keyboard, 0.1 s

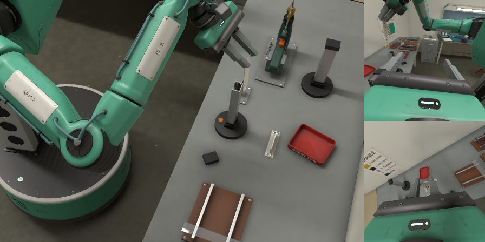R 154 797 707, 70 65 -28, -54 23 -81, 24. L 27 870 1022, -31 7 -95, -94 10 32, 110. Camera 1157, 1 83 56, 100 -1 0

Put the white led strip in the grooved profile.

R> a2 r1 w8 k3 q3 j1 x6 L> w1
